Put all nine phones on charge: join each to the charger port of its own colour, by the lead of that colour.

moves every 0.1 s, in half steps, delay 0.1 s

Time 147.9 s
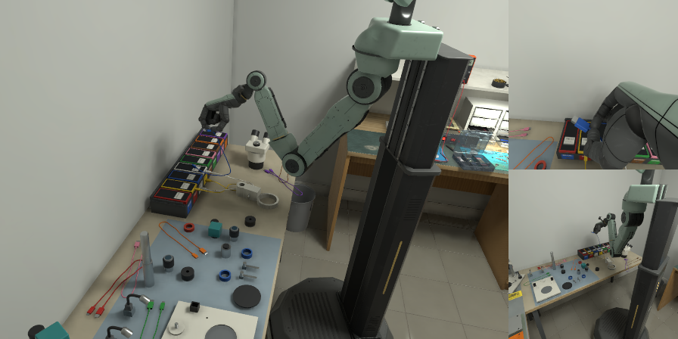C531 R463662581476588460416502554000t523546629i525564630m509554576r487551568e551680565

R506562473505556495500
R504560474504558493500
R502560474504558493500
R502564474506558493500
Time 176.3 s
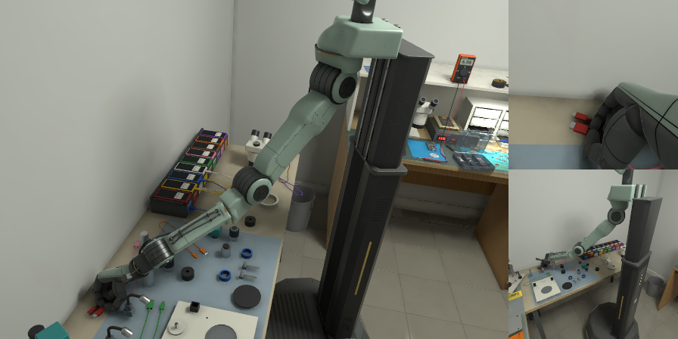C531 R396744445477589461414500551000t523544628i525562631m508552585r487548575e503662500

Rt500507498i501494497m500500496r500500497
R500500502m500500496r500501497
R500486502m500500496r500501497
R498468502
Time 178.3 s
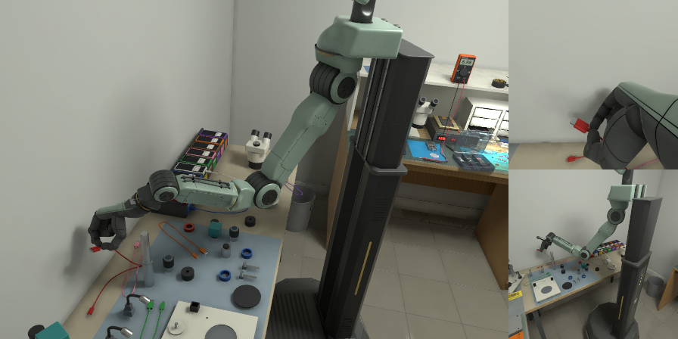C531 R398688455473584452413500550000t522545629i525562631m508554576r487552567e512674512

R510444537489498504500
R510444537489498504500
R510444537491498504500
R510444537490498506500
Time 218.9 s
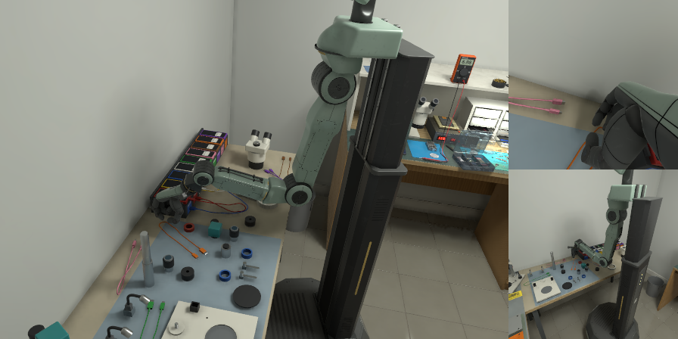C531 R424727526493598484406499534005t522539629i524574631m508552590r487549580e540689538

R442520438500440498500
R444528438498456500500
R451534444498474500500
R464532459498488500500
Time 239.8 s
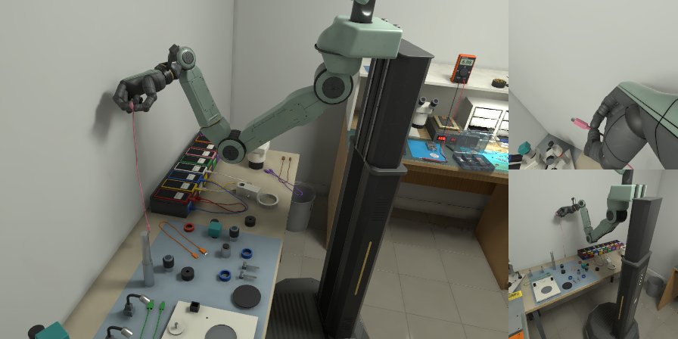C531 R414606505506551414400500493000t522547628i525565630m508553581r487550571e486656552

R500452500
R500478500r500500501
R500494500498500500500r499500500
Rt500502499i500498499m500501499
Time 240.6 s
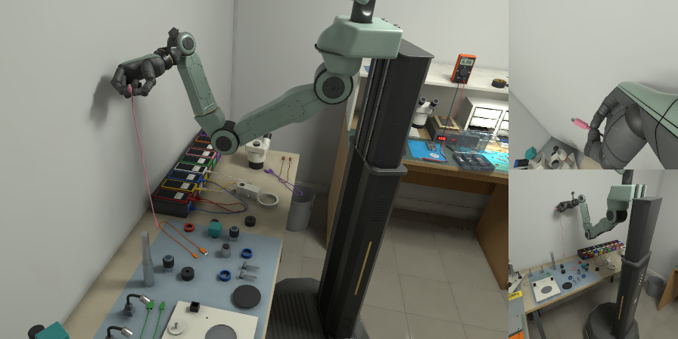C531 R414597505506550414400500493000t522547628i525565630m508553580r486550572e480649553

hold
hold
R500500502
R501500506
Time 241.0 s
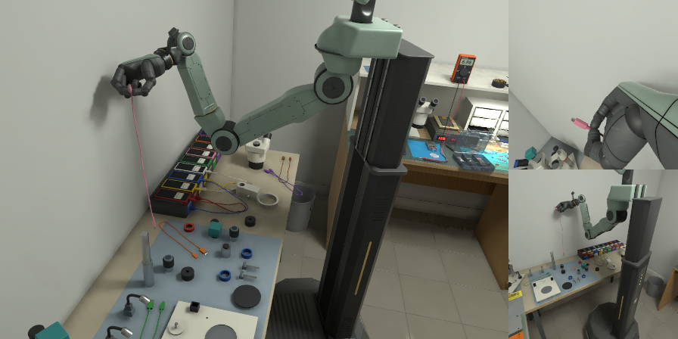C531 R414597505506550414400500493000t522547628i525565630m508553581r486550572e480649553

R503498513500504500500
R503498521500506500500
R505500532502508500500
R509500543502512500500
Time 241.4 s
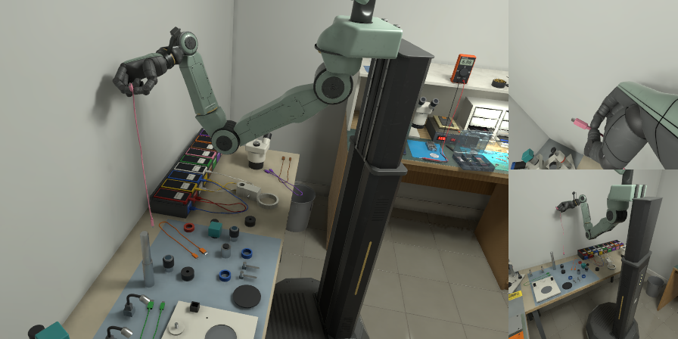C531 R415597510502550414400500497000t522547628i525565630m508553581r486550572e480649556

R510500554502514500500
R511500562502516498500
R512500573502520498500
R514498581502522498500
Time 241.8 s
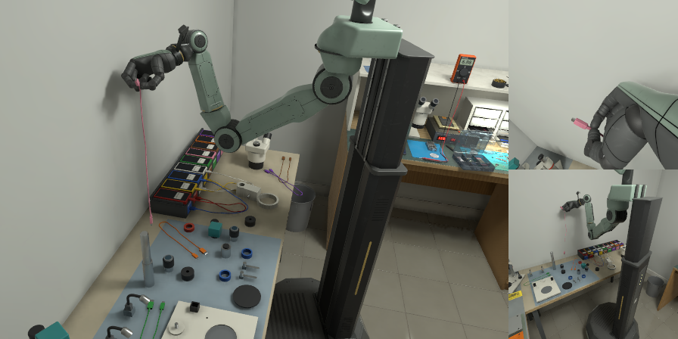C531 R417597524491552415401500511000t522547628i525565630m508553581r486550572e483651563

R516500592504524499500
R516500602504528499500
R518500611504530499500t501503499
R521500616504532499500i501497499m500500499r501501499
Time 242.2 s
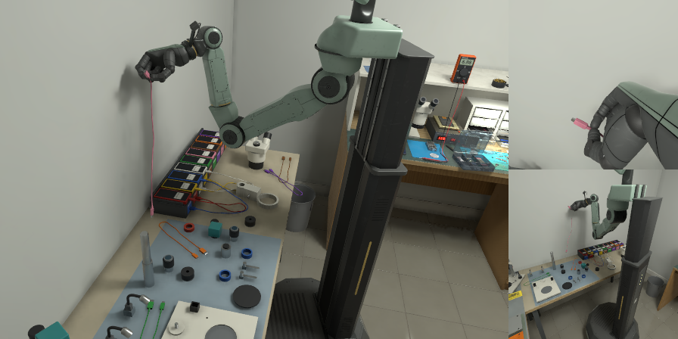C531 R419597546474554420405500531000t522547628i525565630m508553581r486550572e488651574

R520500617505532497500m500500498
R520500619505532497500
R520500621505534497500m500499500
R520500619505534497500i500497498m500500501r500499501
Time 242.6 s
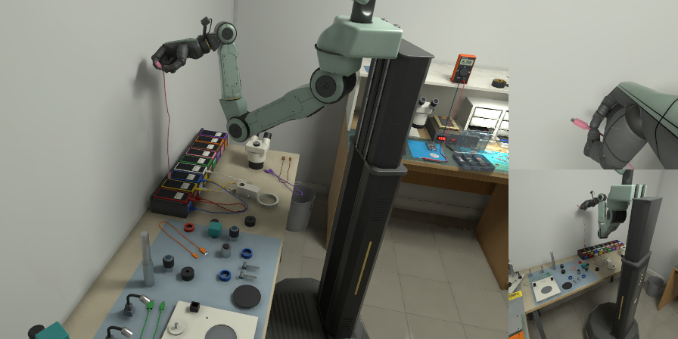C531 R423597574455557431416500554000t522547628i526565631m508553579r487551571e495651586

R520500617505534497500
R520500619503534497500m500500501
R520498619503532497500
R520498619505532497500
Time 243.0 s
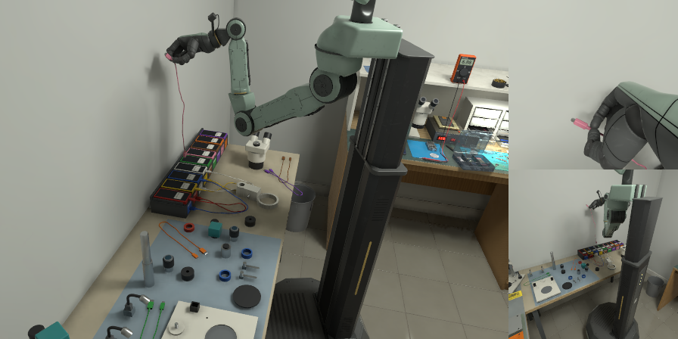C531 R427597601441559445432501574000t522547628i525565630m508553580r487550572e501649596

R520500619505534497500
R520500619503534497500
R520500617503534495500
R518500619503534495500
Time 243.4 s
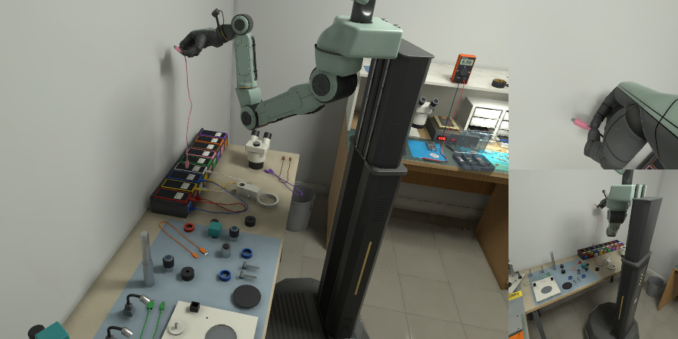C531 R432597628431562462453501588000t522547628i525565630m508553581r487550572e506646604

R516498619504530493500
R517498617505528489500
R515498612506528485500
R512498607506526485500
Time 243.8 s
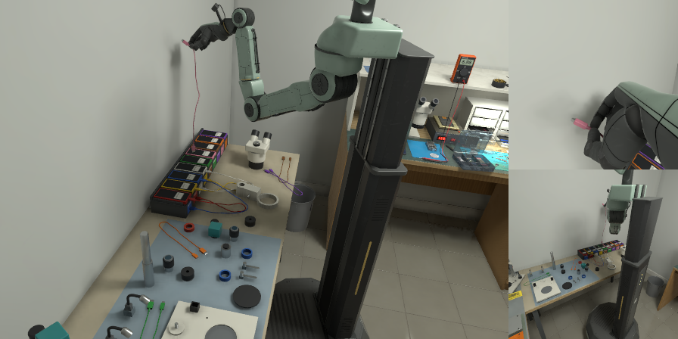C531 R436598655431569479473502596000t522547628i525565630m508553581r487550572e508639611

R509498603506522483500
R508498598507518479500
R506498592507516477500
R504498583505514477500
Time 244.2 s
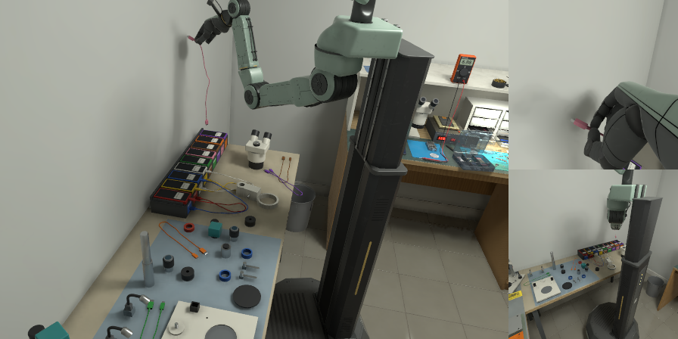C531 R439598678440579490486502599000t522547628i525565630m508553581r487550572e507628617

R502498572505510479500
R500498562505508479500
R499498551505506479500
R497498542504502480500
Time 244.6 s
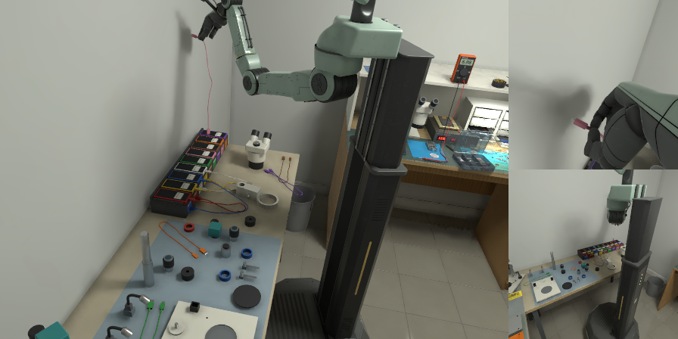C531 R440598693453588495492501600000t522547628i525565630m508553581r487550572e505615621

R496498534504502482500
R496498526503502486500
R496498518502500490500
R497500512502500492500
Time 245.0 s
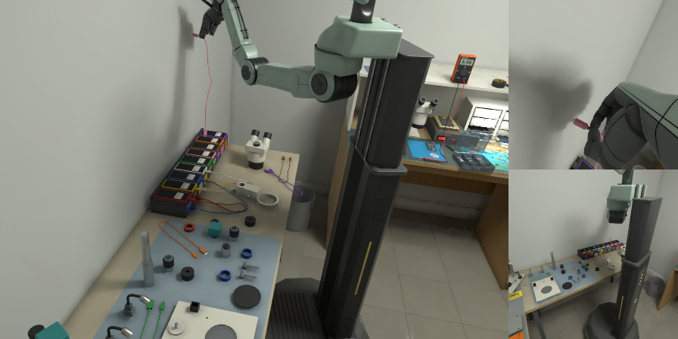C531 R440598699463593496493501600000t522547628i525565630m508553581r487550572e503607622

R498500508503500495500i500498499
R497498503
R498498502
Rt501502499
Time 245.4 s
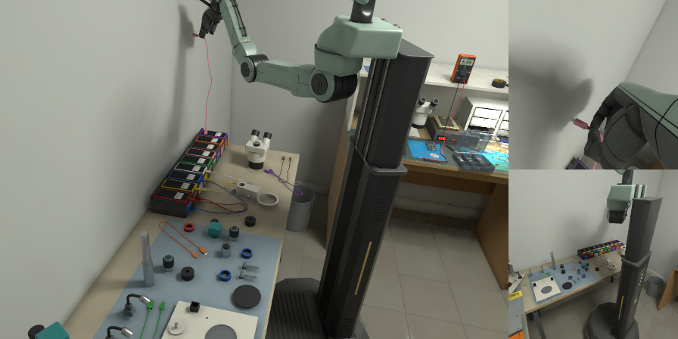C531 R440598701465594498493500600000t522547628i525565630m508553581r487550572e502605622

hold
hold
hold
hold
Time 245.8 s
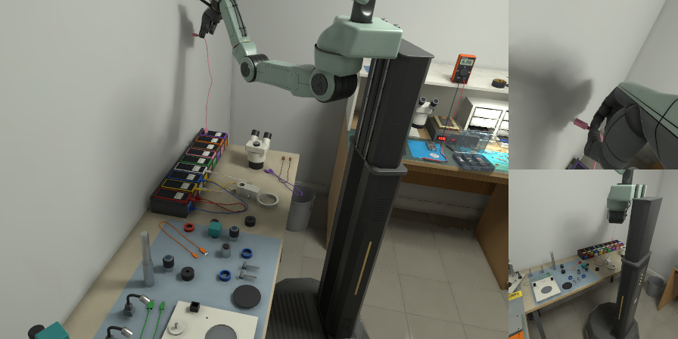C531 R440598701465594498493500600000t522547628i525565630m508553581r487550572e502605622

hold
hold
hold
hold
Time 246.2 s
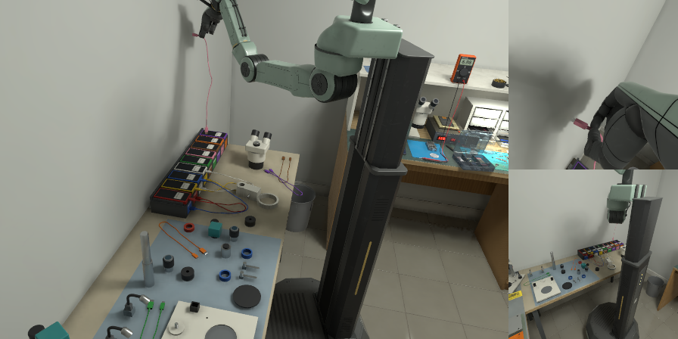C531 R440598701465594498493500600000t522547628i525565630m508553581r487550572e502606622

hold
hold
hold
hold
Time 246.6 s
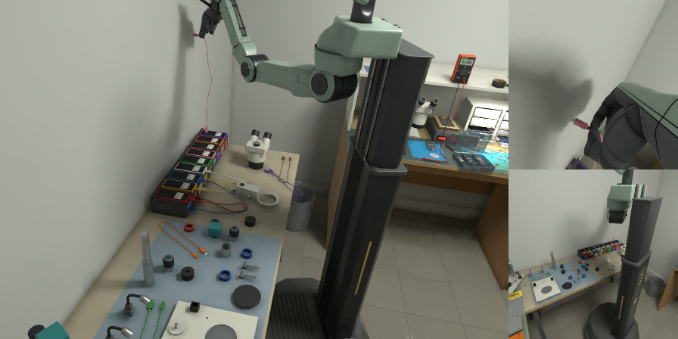C531 R440598701465594498493500600000t522547628i525565630m508553581r487550572e502606622

hold
hold
hold
hold
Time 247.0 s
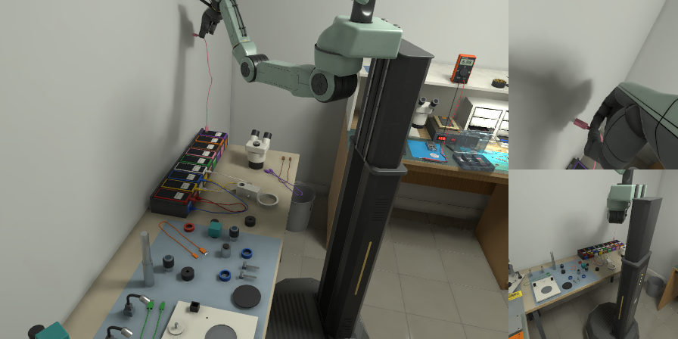C531 R440598701465594498493500600000t522547628i525565630m508553581r487550572e502606622

hold
hold
hold
hold
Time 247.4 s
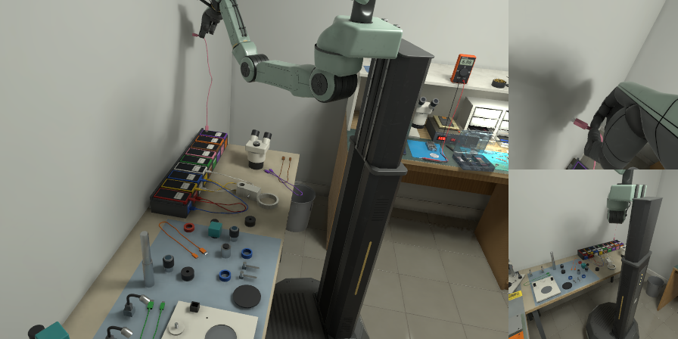C531 R440598701465594498493500600000t522547628i525565630m508553581r487550572e502606622

hold
hold
hold
hold
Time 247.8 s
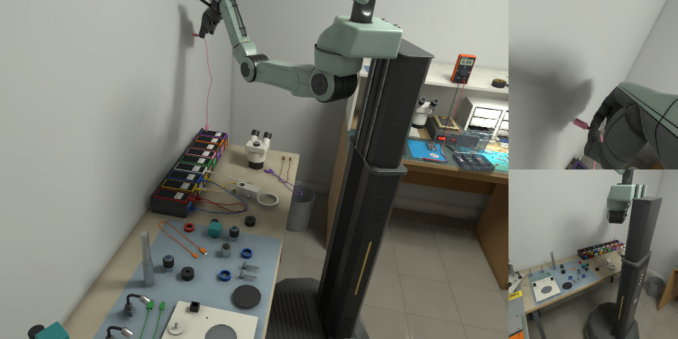C531 R440598701465594498493500600000t522547628i525565630m508553581r487550572e502606622

hold
hold
hold
hold
